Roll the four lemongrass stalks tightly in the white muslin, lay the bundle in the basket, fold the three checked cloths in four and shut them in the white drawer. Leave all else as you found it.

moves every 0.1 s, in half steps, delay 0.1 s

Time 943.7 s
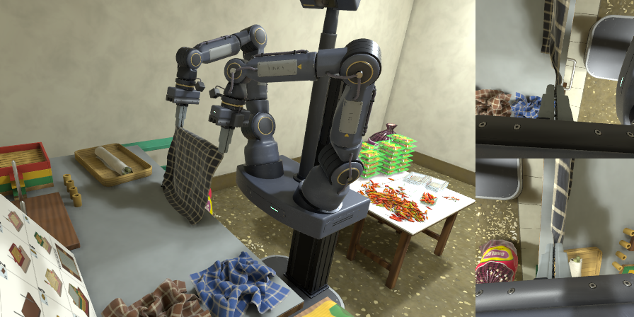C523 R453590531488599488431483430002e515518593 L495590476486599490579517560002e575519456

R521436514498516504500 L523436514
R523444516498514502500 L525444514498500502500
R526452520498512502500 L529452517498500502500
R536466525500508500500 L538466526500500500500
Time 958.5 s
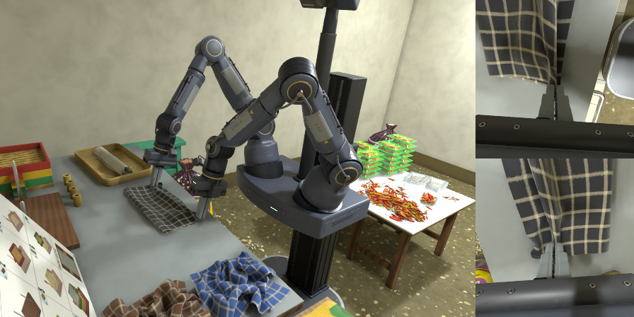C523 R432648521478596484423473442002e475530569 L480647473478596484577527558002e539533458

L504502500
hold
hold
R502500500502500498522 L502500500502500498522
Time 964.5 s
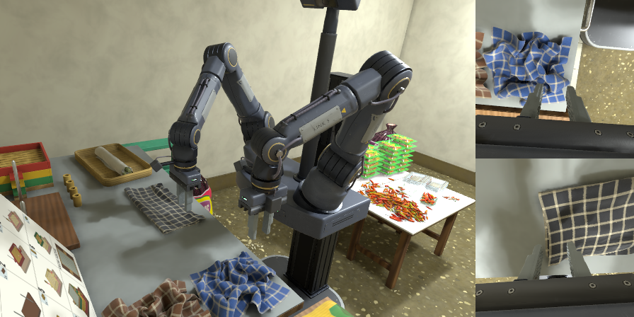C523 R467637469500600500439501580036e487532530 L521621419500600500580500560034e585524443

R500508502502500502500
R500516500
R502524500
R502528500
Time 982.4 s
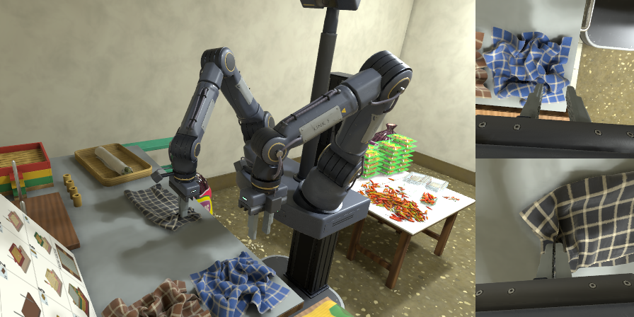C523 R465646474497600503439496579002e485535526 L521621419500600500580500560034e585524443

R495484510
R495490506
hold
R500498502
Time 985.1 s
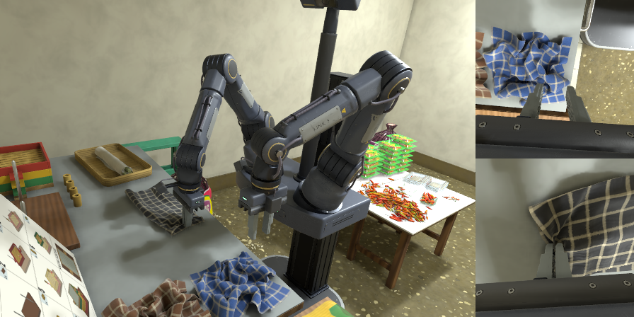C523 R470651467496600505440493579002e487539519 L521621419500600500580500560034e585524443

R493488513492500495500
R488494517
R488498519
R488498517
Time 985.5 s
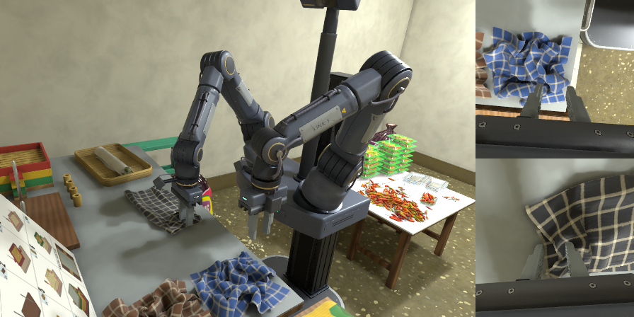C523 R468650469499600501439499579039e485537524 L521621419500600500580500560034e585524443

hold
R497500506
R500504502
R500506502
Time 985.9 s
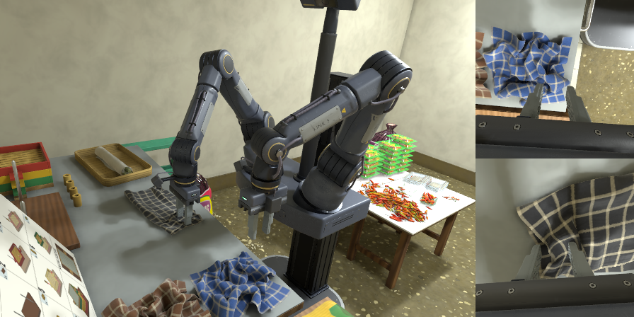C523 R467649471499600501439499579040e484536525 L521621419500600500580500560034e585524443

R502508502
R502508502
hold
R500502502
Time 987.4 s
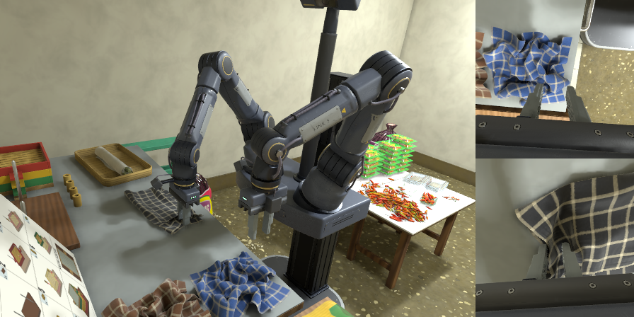C523 R467651471499600501440499580017e484537524 L521621419500600500580500560034e585524443

R500502504500500500493
R500502504500500500495
R500502504500500500496
R500502502500500500497
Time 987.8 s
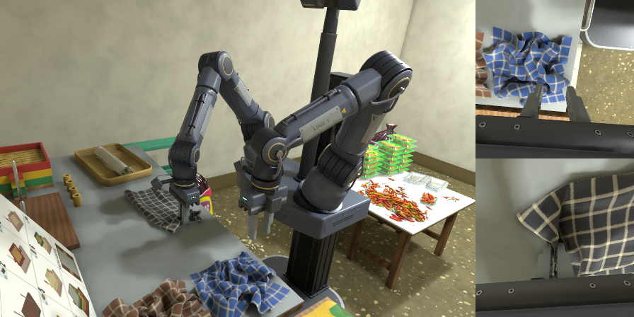C523 R467651471499600501440499580003e484537524 L521621419500600500580500560034e585524443

hold
R500502502500500500497
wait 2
R500494504
R497488506
R495478508
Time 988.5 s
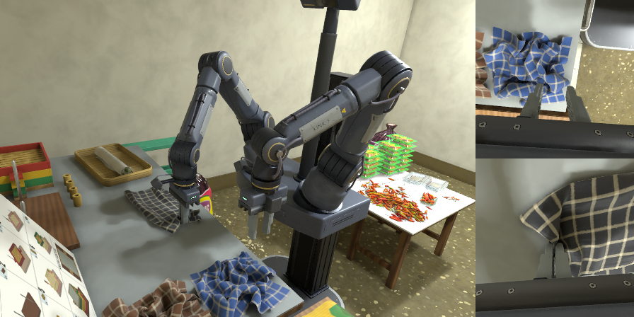C523 R467651471500600501440499580002e484537524 L521621419500600500580500560034e585524443

R493472509
R491472511498500500500
R491476511
R493480509
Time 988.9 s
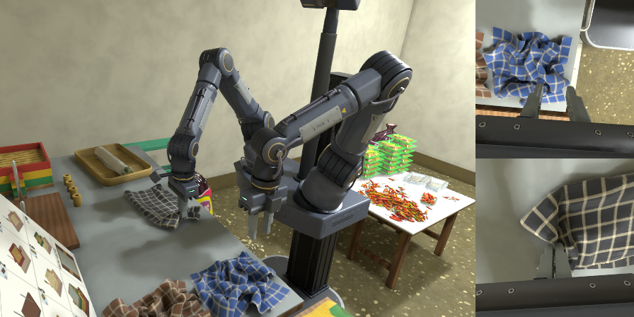C523 R465646473499600501440499580002e484535528 L521621419500600500580500560034e585524443

R495486506
hold
hold
R500500502
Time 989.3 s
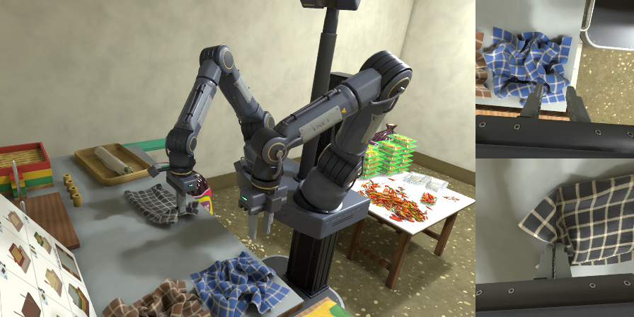C523 R464643474500600500440500580002e484533530 L521621419500600500580500560034e585524443

hold
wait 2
R495486510498500498500
R488474519496500498500
R479460528494500495500
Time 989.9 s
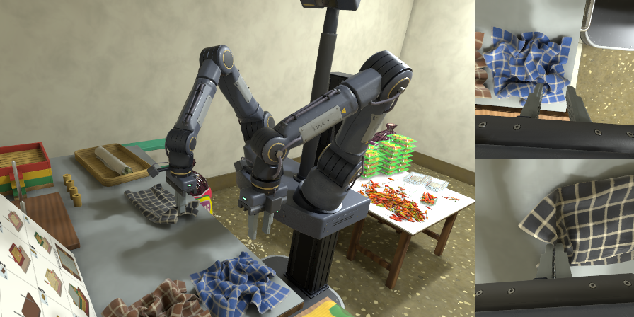C523 R463643474500600500440500580002e484533531 L521621419500600500580500560034e585524443

R475454534494500495500
R473452536492500495500
R470456537492500495500
R466460543493500493500
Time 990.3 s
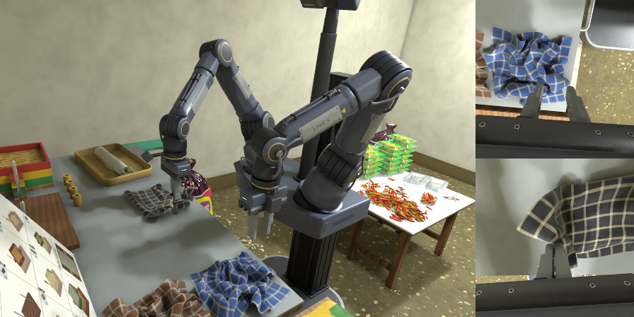C523 R459635480502600496440504580002e482529541 L521621419500600500580500560034e585524443

R464468545493500493500
R461476549491500493500
R459484548491500493500
R459496548491500493500
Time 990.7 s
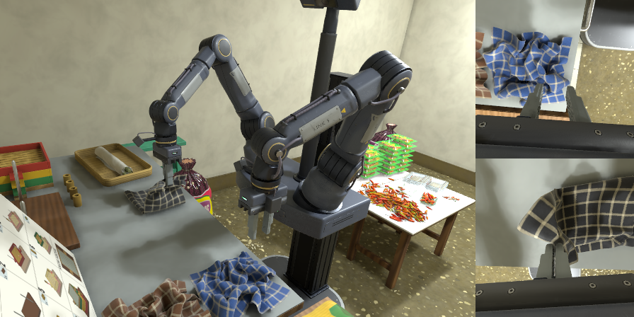C523 R450627490508599490440513579002e481527552 L521621419500600500580500560034e585524443

R459504548493500493500
R462510547493500493500
R464512545492500495500
R473510534494500497500
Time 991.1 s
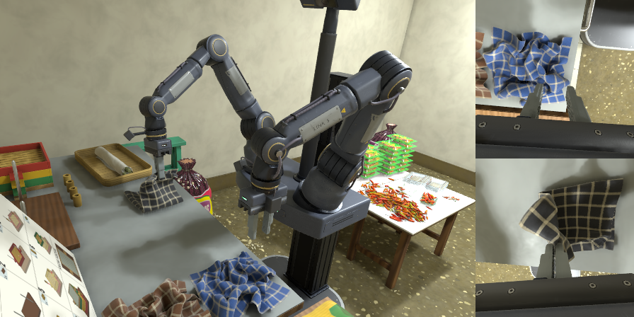C523 R442628499513598484441521578002e477528560 L521621419500600500580500560034e585524443

R482508524496500498500
R493504511
hold
hold
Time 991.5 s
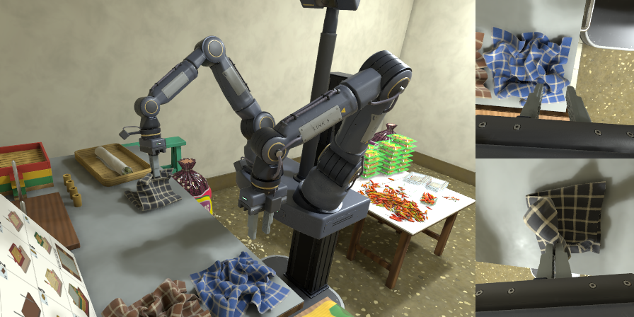C523 R437630505515597481441524577002e475530563 L521621419500600500580500560034e585524443

hold
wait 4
R495506508500500502500
R488516517504500502500
R481526526506500505500
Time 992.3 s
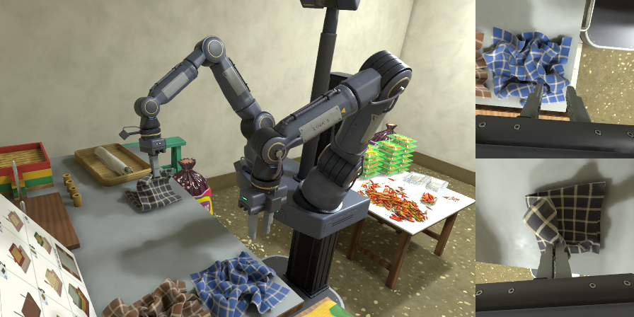C523 R437630505514597481441524577002e475530563 L521621419500600500580500560034e585524443

R475532530507500507500
R475540530511500509500
R477544528515500511500
R480546524517500514500
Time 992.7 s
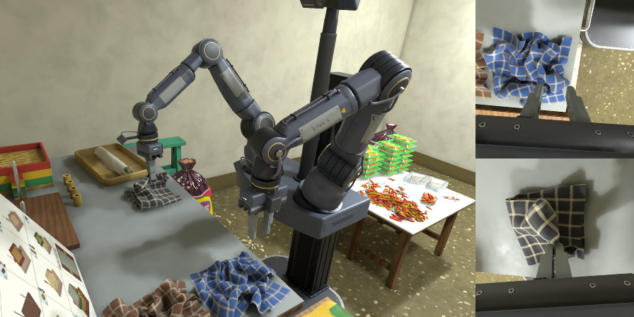C523 R433636510511598485440518578002e472532561 L521621419500600500580500560034e585524443

R484546521517500514500
R491536515513500511500
R495522510509500507500
R497508506
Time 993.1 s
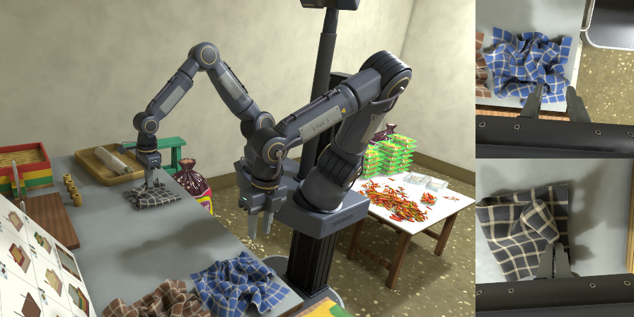C523 R429646514502600498439503579002e471534555 L521621419500600500580500560034e585524443

R500502502
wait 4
R502498500
hold
hold
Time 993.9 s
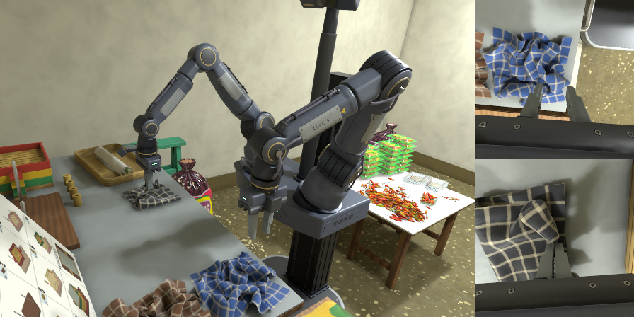C523 R428648515500600500439501579002e470535553 L521621419500600500580500560034e585524443

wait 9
R502498500500500502534
hold
hold
R500500502
hold
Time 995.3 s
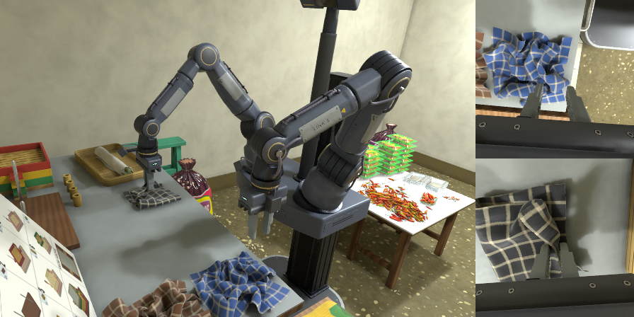C523 R428647515500600500439500579022e471534553 L521621419500600500580500560034e585524443

hold
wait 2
R498502502
R493508505
R487508507
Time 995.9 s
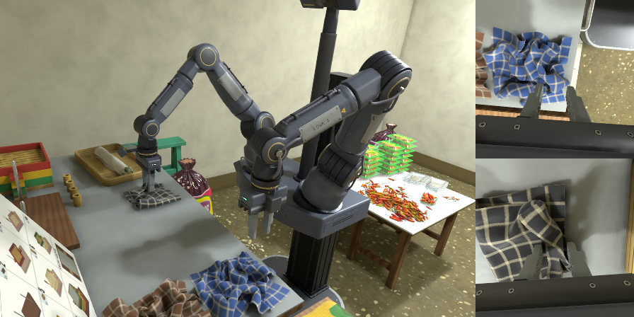C523 R428648515500600500439500579036e470535553 L521621419500600500580500560034e585524443

R481506508
R479504510
R479502514
R477500514
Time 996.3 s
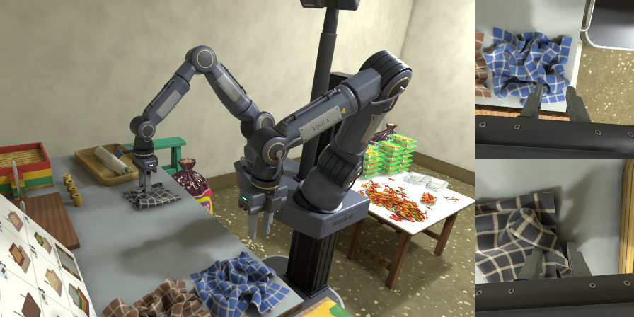C523 R424650517500600500439500579036e468537553 L521621419500600500580500560034e585524443

R477498512
R475498512
R477500510
R477500510
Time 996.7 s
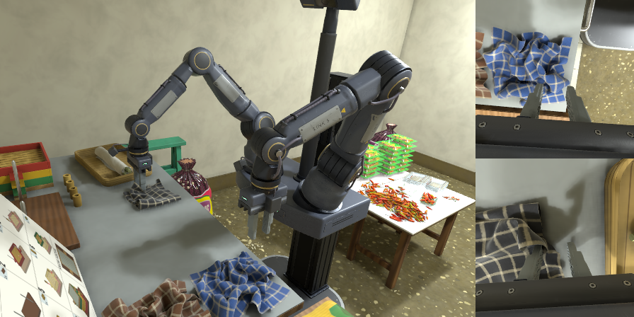C523 R418650519500600500439500579036e466538554 L521621419500600500580500560034e585524443

R479500510
R485498509
R491498505
R496498504
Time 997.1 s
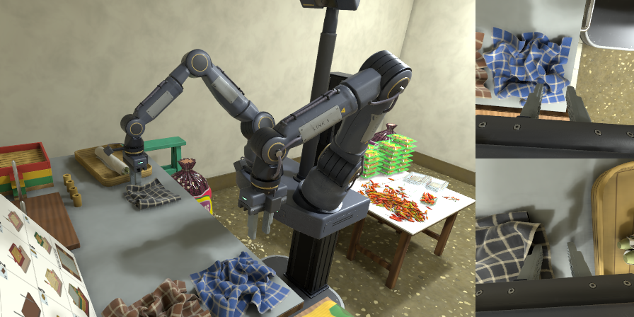C523 R415650521500600500439500579036e464540555 L521621419500600500580500560034e585524443

hold
hold
hold
R502474502500500500497 L506502499
R506450503 L511504493
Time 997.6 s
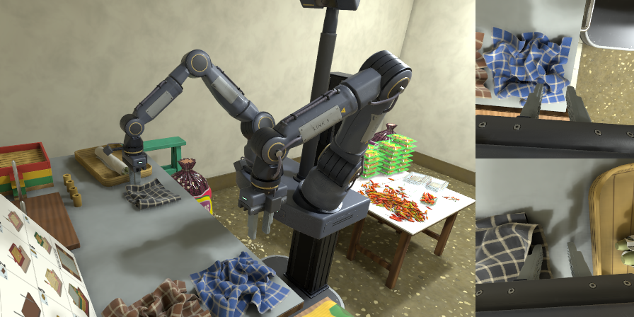C523 R414650521500600500439500579036e464541555 L521621419500600500580500560034e585524443

R519432492500494500500 L517506488
R538430479500486500500 L520508484
R556436463500476500500 L520510482
R569446452500470500500 L520510482
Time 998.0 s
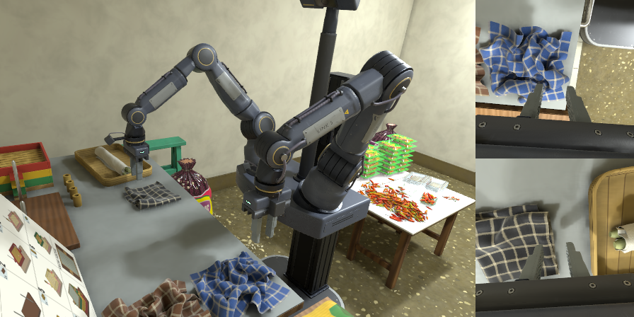C523 R418638519500600500436500577033e470534558 L524623416500600500580500560034e586524443

R575456447500466500500 L520510482
R578460443500464500500 L520510484
R578468443500464498500 L522510484
R573478445500464498500 L520508484
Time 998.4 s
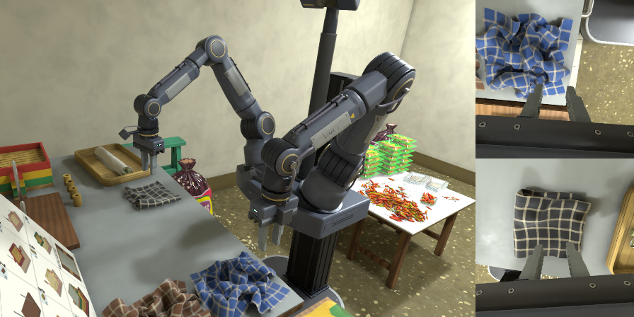C523 R433628508499600499420500559033e478528558 L528625412500600500580500560034e587525442

R573488445500464500500 L520508482
R574494443500462500500 L520510482
R572496442500462500500 L520510484
R569496444500464500500 L520510484
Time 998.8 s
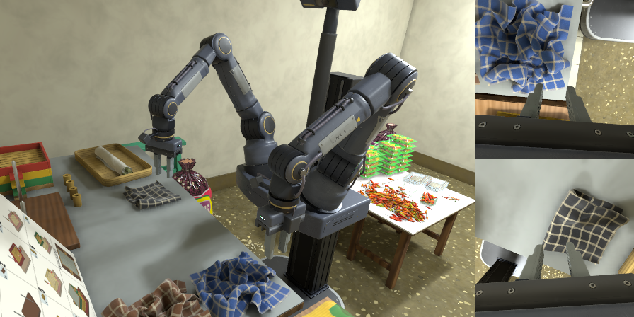C523 R448625496500600500407500536033e481526555 L532627409500600500580500560034e588525442

R572498442500462500500 L520508484
R569498444500462500500 L520508484
R569498444500462500500 L520508484
R569496444498464500500 L517508486
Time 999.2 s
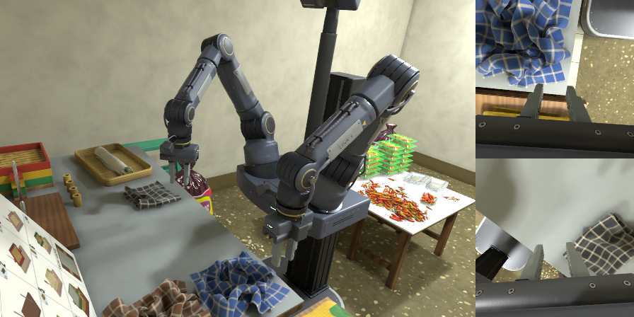C523 R462625484500600500400500509033e483526549 L536630405500600500580500560034e589526441

R572496442498464500500 L513506489
R569498444500464500500 L509504495
R567498444500462500500
R567500444500462498500
